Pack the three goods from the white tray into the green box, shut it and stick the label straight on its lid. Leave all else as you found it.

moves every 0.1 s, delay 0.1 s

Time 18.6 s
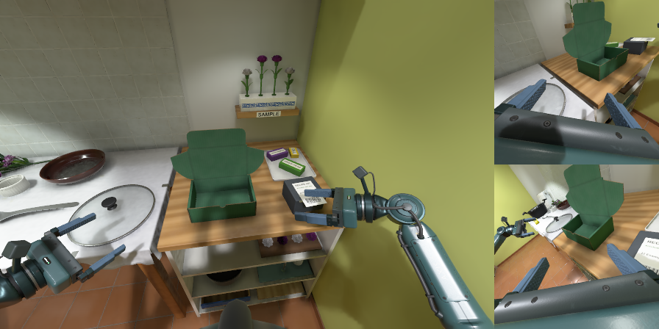C537 R538597340413533538545520587110e596608250 L413607324546524585577537448110e415609209 E497537

hold
B501500503
B502500511
B504499522
B506499533
B508499543
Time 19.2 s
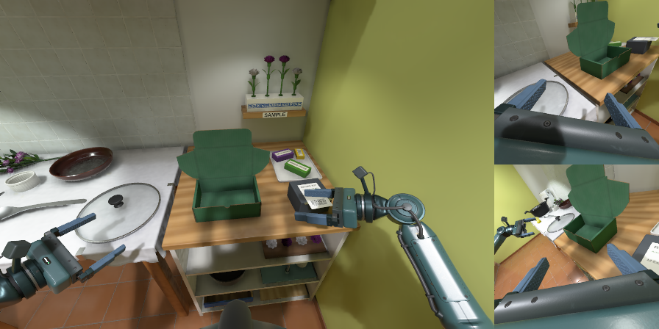C537 R538597340413533538545520587110e596608250 L413607324546524585577537448110e415609209 E497537

B510499553
B512499562
B513499569
B514499574
B515499578
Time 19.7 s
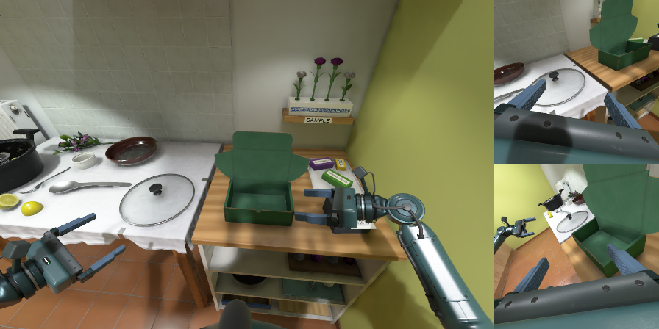C537 R538597340413533538545520587110e596608250 L413607324546524585577537448110e415609209 E497537

B515499581
B515499583
B515499582
B515499580
B514499576
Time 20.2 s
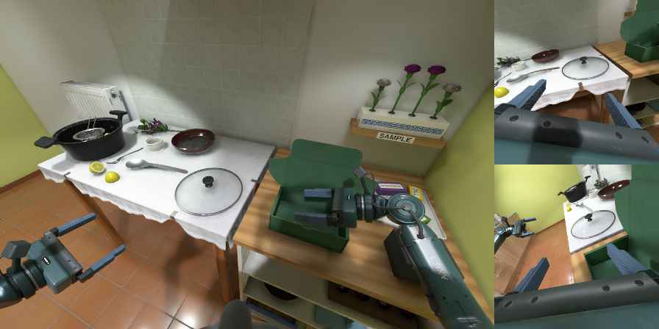C537 R538597340413533538545520587110e596608250 L413607324546524585577537448110e415609209 E497537

B514499572
B512499565
B511499557
B509499548
B507499538
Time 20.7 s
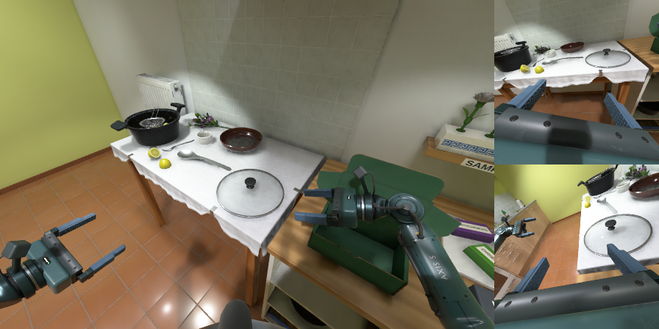C537 R538597340413533538545520587110e596608250 L413607324546524585577537448110e415609209 E497537

B505499527
B503499516
hold
hold
hold
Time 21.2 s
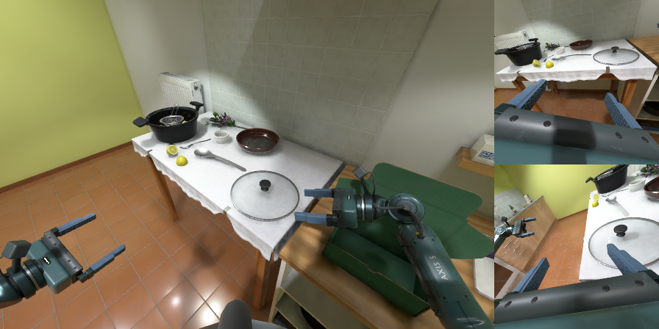C537 R538597340413533538545520587110e596608250 L413607324546524585577537448110e415609209 E497537

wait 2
E496501
E477503
E445508
E410513
E384517
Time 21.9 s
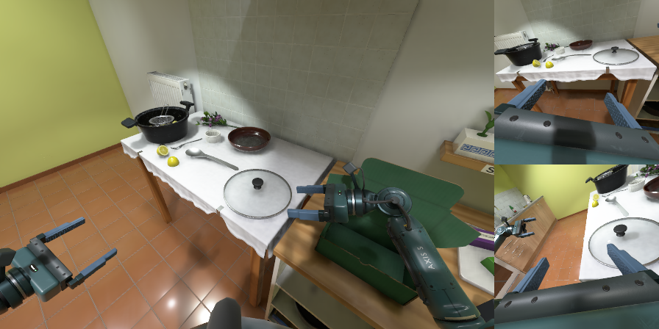C538 R525596344409533527534520592110e593608262 L402607313535524590583537458110e418608199 E490538

E375518
E384516
E410513
hold
hold
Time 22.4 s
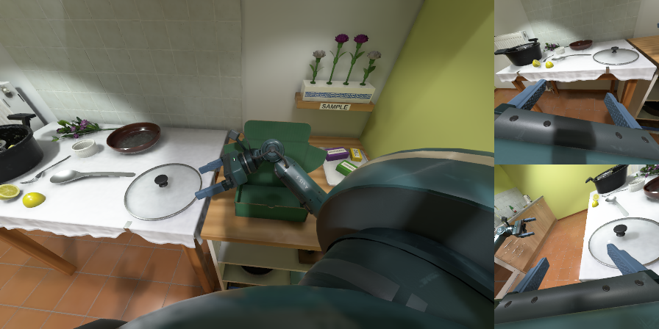C542 R459595339409533473479520596110e561606308 L373605246480524595592537510110e449607159 E457542

hold
hold
hold
hold
hold
R509501500500501499500
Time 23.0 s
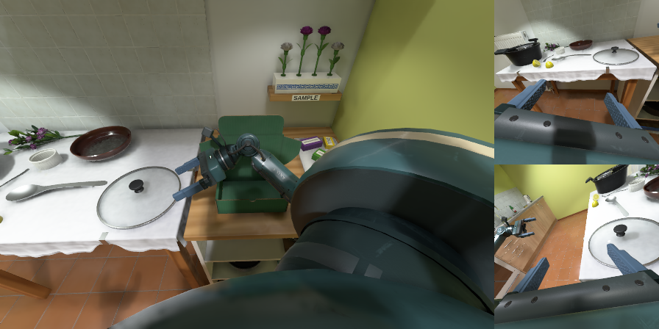C543 R453595336411533468474520594110e557606311 L373605239475524594592537515110e453607156 E454543

R519502500500502498500
R533503501500503497500
R543504501500504496500
R550505501500505495500
R552506502500506495500e536491475
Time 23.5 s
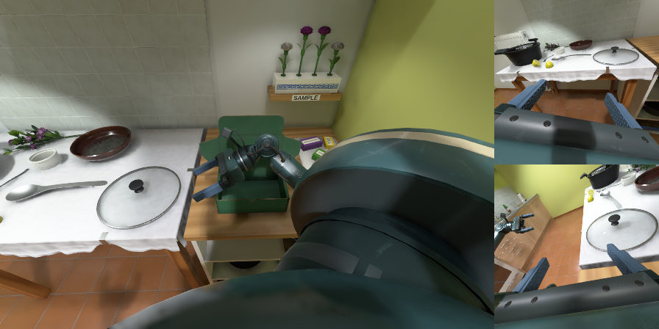C543 R471596337411538474481522596110e572603304 L373605239475524594592537515110e453607157 E454543

R553506504500506494500e533490473
R553506506499506494469e530489473
R553506508500506493500e526487475
R553507509500507493500e523488475
R553508512499508492500e520488478
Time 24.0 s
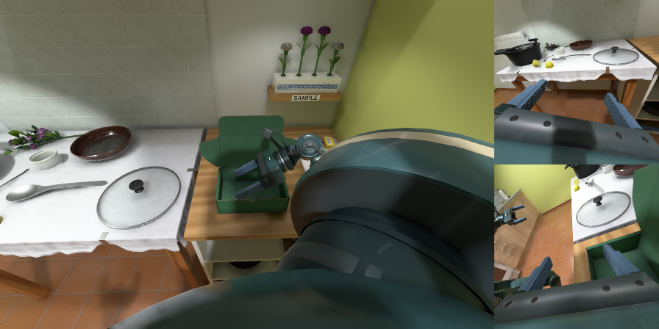C543 R499600340414548484495523597088e588597290 L373605239475524594592537515110e453607157 E454543

R553509514499508492500
R552509517500509491500
R552510519500510490500
R551511522499510489500
R550511525499511489500
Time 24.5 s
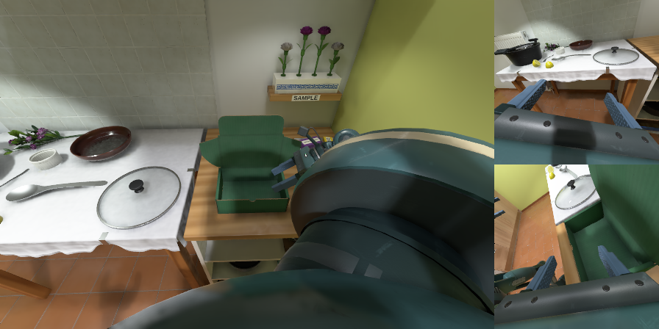C543 R526605349421562498515523596079e596591283 L373605239475524594592537515110e453607157 E454543

R548513527500512488500
R547514529500513488500
R545514532500513487500
R543514534500514487500
R541513536500514487500
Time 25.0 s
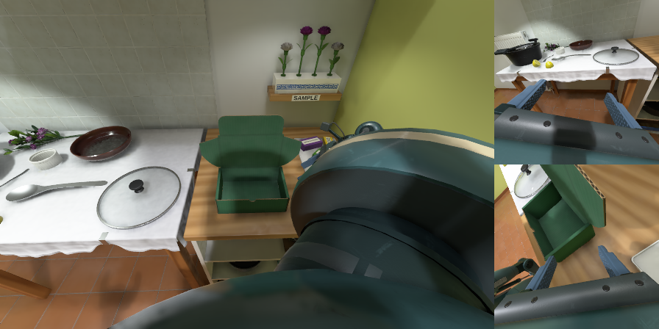C543 R550611365438577514541518589079e600584285 L373605239475524594592537515110e453607157 E454543

R540513537499513487500
R540511539499512488500
R539510540500511489500
R537508542500511490500
R535506542500510490500
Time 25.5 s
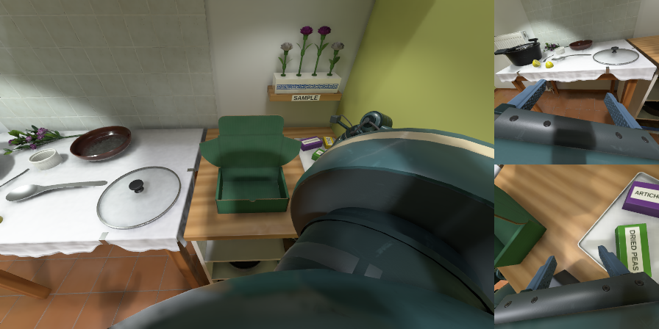C543 R571617385459588524562508578079e602577298 L373605239475524594592537515110e453607157 E454543

R533504541500508491500
R530503538501507493500
R523502529501506495500
R515501519500504496500
R507500510
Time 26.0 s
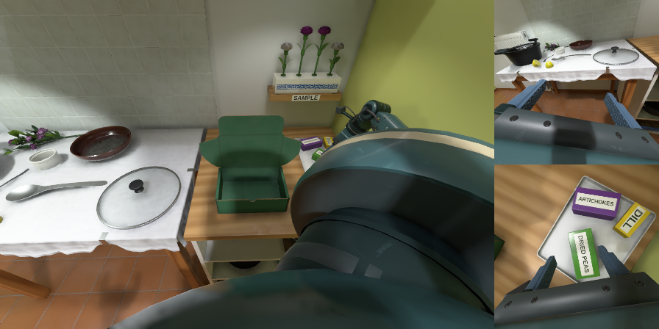C543 R585618402472592528571501570079e600570312 L373605239475524594592537515110e453607156 E454543

hold
hold
R500500500
R500502500
R500508500
R500516500
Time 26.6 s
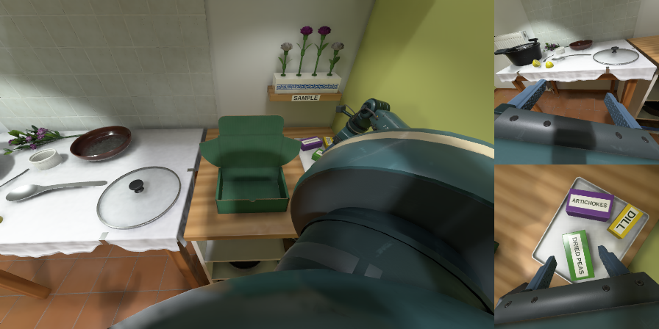C543 R585620403473592528571500570079e599570313 L373605239475524594592537515110e453607157 E454543

R501523500e495510499
R501527500
R500524500
R500518500
R500510500
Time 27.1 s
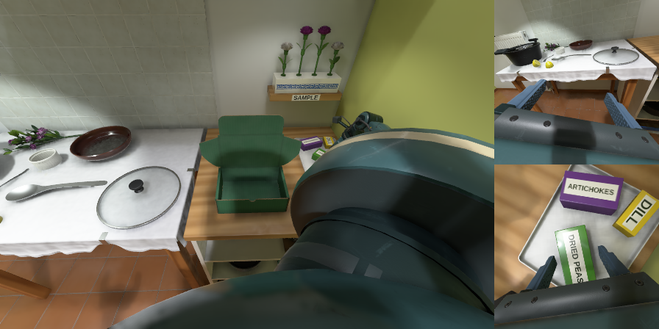C543 R586631403472592528571500570079e597574313 L373605239475524594592537515110e453607156 E454543

hold
R500500500
R500500500500501500473
hold
hold
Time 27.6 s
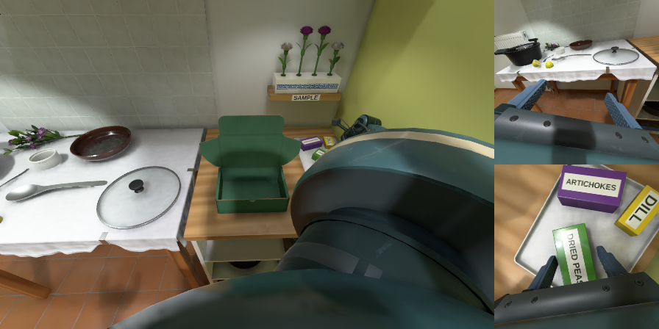C543 R586632403473592528572500569066e597574313 L373605239475524594592537515110e453607156 E454543

hold
hold
hold
hold
R500500500500500500496
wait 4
R500491500
R499480499
R493467496
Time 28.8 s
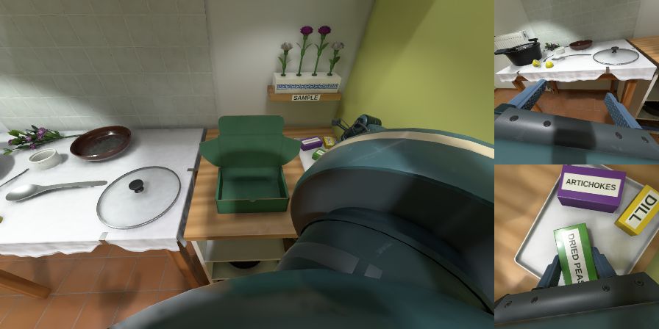C543 R586630403473592528572500569054e598573312 L373605239475524594592537515110e453607156 E454543

R486462489500502500500
R475466480500505500500
R466476472500507500500
R460483469500508500500e504511477
R459486468499510500500
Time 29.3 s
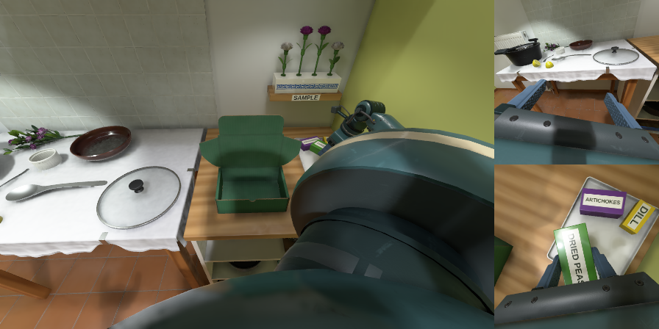C543 R574614394476592530577499563054e602573303 L373605239475524594592537515110e453607156 E454543

R462489466500513500500
R470492463500516500500
R484496460500517501500
R495498460499518501500
R494500459499518500500
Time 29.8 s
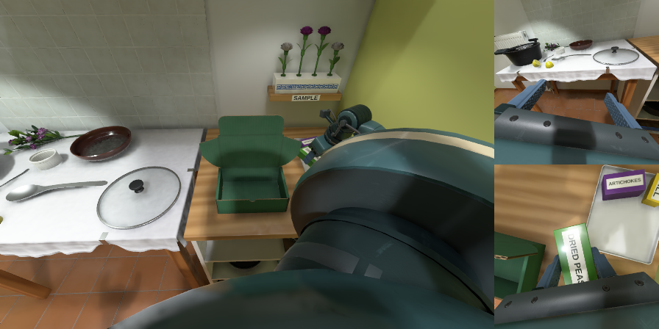C543 R560610375484592536591500541054e603579289 L373605239475524594592537515110e454607157 E454543

R484500461499518500500
R468501470500515500500
R455500480500511500500
R447500489499508500500
R445500494499506500500
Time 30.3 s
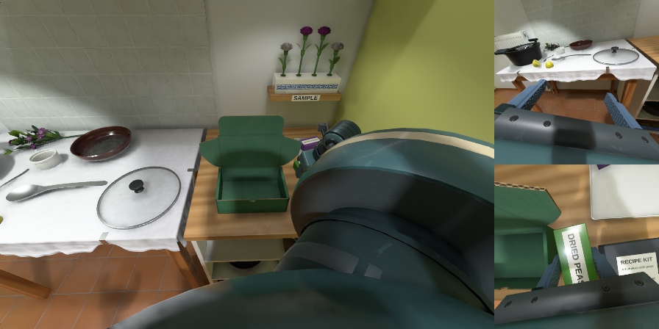C543 R545610359494592539599500515054e600583292 L373605239475524594592537515110e453607157 E454543

R444500497500505500500e484492559
R446500499500504501500e482482563
R451500500500503501500e479478559
R457501501499503501500e475482550
R459501501499503501500e468492541
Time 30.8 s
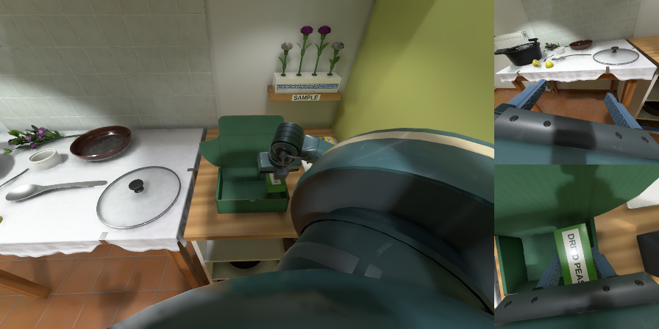C543 R518610358497592539600499508054e589575322 L373605239475525594592537515110e453607156 E454543

R459501502499503500500
R459500502500502500500e456517523
R465500501500501501500e464511517
R475499500e476503513
R487499500e488500507
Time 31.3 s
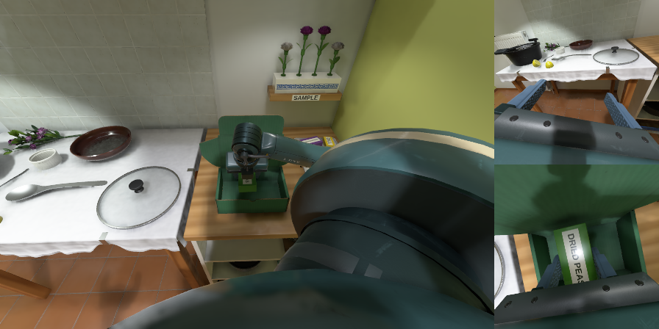C543 R499610359499592539600500503054e571580334 L373605239475525594592537515110e454607156 E454543

R495500500500500500500e496500502
R500500500
hold
hold
hold
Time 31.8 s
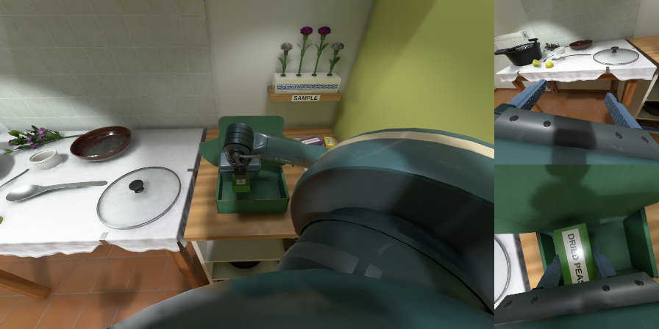C543 R496611359499592539600500503054e570580334 L373605239475524594592537515110e454607157 E454543

R500507500e503496502
R500517501e506493502
R500529503e506498498
R500536503e504505494
R500535502
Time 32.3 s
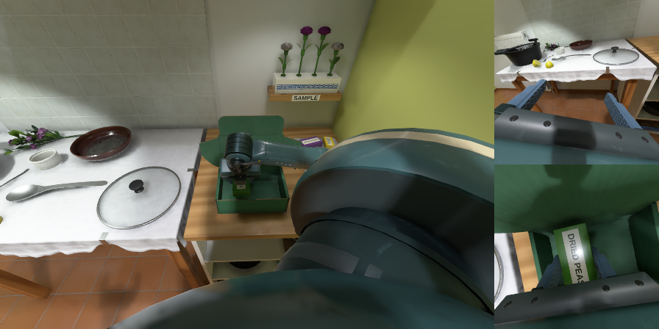C543 R496622360499592539600500503054e572579334 L373605239475524594592537515110e453607156 E454543

R500528501
R500520500
R500515500500500500510
R500508500
R500503500
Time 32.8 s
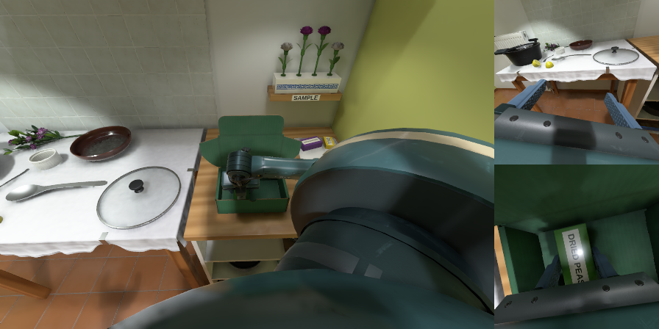C543 R496632360499592539600500503064e572582331 L373605239475524594592537515110e453607156 E454543

hold
hold
hold
R500491500
R500480500
R500466498
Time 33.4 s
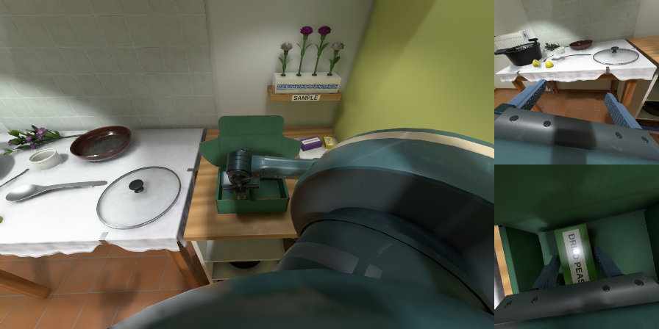C543 R496628360499592539600500503064e572581332 L373605239475524594592537515110e453607156 E454543

R502459496500501500500
R514458495500503500500
R528466495500504500500
R536480496500505500500
R538492498500506500500
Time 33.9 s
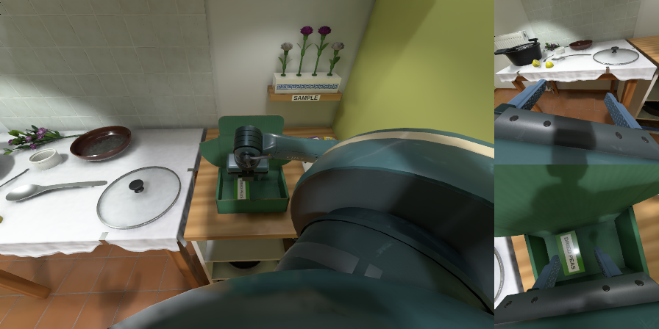C543 R506610358501592539600500498064e580568334 L373605239475524594592537515110e453607157 E454543

R537498499500506500500
R530499500500505500500
R521499500500504500500e496402510
R518499500500503499500e485418505
R521499502500504500500e489441496
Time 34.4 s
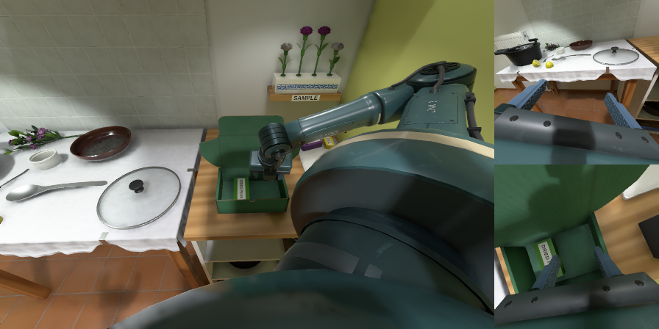C543 R520610358504592539599500490064e586526336 L373605239475524594592537515110e454607157 E454543

R522500501500504500512e492457493
R529499503500506500500
R542499506500508499500
R552499511500511500500
R554500515500513500500e499468479
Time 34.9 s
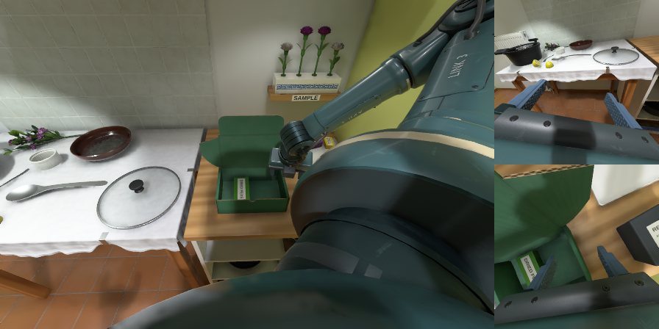C543 R539610360509592538597500477076e584504328 L373605239475524594592537515110e454607157 E454543

R552501520500513500500e498477485
R549502524500514499500e498485491
R546502529500515499500e497494498
R542504534500515500500e496501504
R537504539500515500500
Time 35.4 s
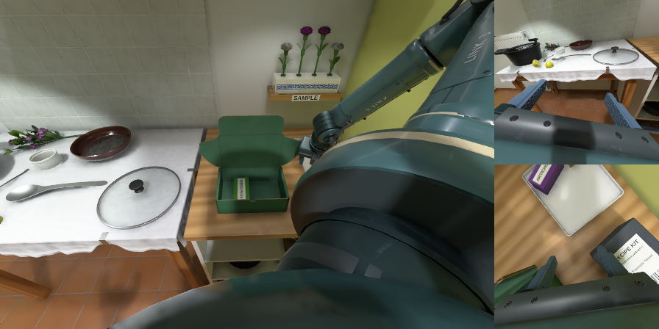C543 R564611374518592535588500453076e583498325 L373605239475524594592537515110e454607157 E454543

R532505542500516500500
R527505545500516500500
R523505547500516499500
R518506549500516499500
R513507551500517500500
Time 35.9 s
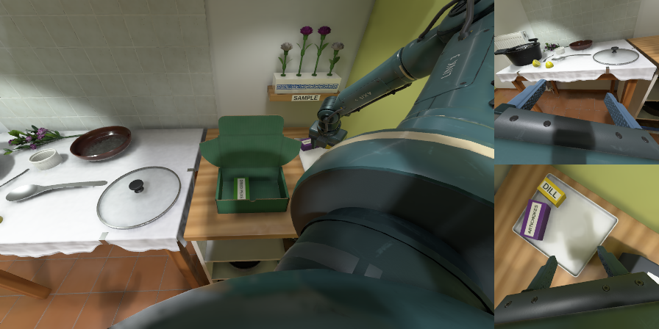C543 R578614398528592527571500430076e584512332 L373605239475524594592537515110e453607157 E454543

R508506544500515500500
R504505531501510500500e509555507
R502502523501507499500e511562500
R502502521501507500500e505577497
R503504520501509500500e491572501
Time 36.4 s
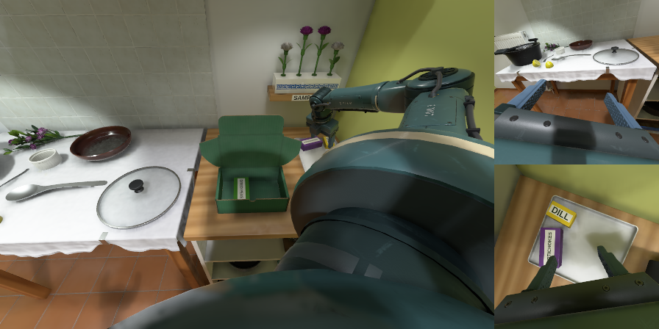C543 R580615415532592521556500417076e588544335 L373604239475524594592537515110e453607156 E454543

R500505521501509500500
R494504524501509499500
R492504525500509499500
R492503525500509499500
R492503522501508499500
